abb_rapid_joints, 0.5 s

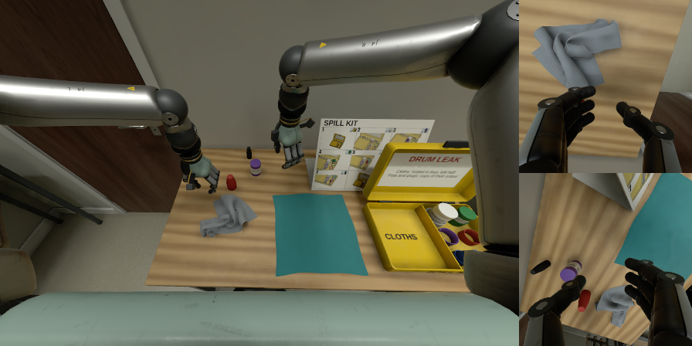R joints 115 17 -118 91 -69 23 -47, 563 -86 193, 0 0 -100, -87 -49 0, 58, tips 0 -39 145, 23 37 147, 0 37 147, -23 36 146. L joints 110 40 -117 115 -71 8 73, 478 198 131, 0 0 -100, 0 100 0, 31, tips 0 25 145, 23 -23 146, 0 -24 147, -23 -23 146. Torso joints 780. Base. Head 0 52. Camera 131 1 650, 61 0 -79, 0 -100 0
T_ROB_R: MoveAbsJ [115.1,16.6,-117.7,91.1,-69.4,23.3,-46.8], vmax, fine, tool0;
T_ROB_R: g_MoveTo 58.1;
T_ROB_R: Set_thumb [0.0,-38.6,145.1];
T_ROB_R: Set_index [23.0,36.5,146.7];
T_ROB_R: Set_middle [0.0,37.2,146.9];
T_ROB_R: Set_ring [-23.0,36.3,146.4];
T_ROB_L: MoveAbsJ [109.7,39.5,-116.6,114.7,-71.4,7.8,72.8], vmax, fine, tool0;
T_ROB_L: g_MoveTo 31.4;
T_ROB_L: Set_thumb [0.0,25.2,144.6];
T_ROB_L: Set_index [23.0,-23.0,146.3];
T_ROB_L: Set_middle [0.0,-23.9,146.8];
T_ROB_L: Set_ring [-23.0,-23.2,146.4];
Set_torso [780.4];
Set_base [0.0,0.0,0.0];
Set_head [0.1,51.9];

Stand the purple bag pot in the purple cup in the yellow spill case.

T_ROB_R: MoveAbsJ [107.8,-3.2,-122.8,62.5,-66.9,30.8,-52.2], vmax, fine, tool0;
T_ROB_R: g_MoveTo 58.0;
T_ROB_R: Set_thumb [0.0,-38.4,145.3];
T_ROB_R: Set_index [23.0,37.3,146.2];
T_ROB_R: Set_middle [0.0,37.5,146.9];
T_ROB_R: Set_ring [-23.0,36.6,146.4];
T_ROB_L: MoveAbsJ [109.7,39.6,-116.6,114.8,-71.4,7.9,72.9], vmax, fine, tool0;
T_ROB_L: g_MoveTo 31.2;
T_ROB_L: Set_thumb [0.0,25.3,144.5];
T_ROB_L: Set_index [23.0,-22.9,146.3];
T_ROB_L: Set_middle [0.0,-24.0,146.7];
T_ROB_L: Set_ring [-23.0,-22.9,146.4];
Set_base [-0.1,-0.1,0.0];
